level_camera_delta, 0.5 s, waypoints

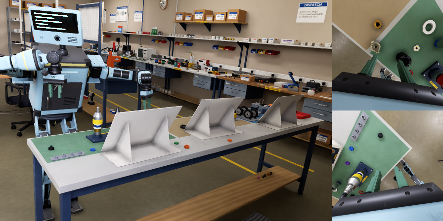R -581 348 1472, 1 100 0, -100 1 0, 36. L -94 476 1887, 11 99 -6, -37 -2 -93, 57. Base. Camera 1438, 2 25 97, 100 -9 0

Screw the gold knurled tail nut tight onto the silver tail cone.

R500500500500500500499 L609600518505482514500 B500500500
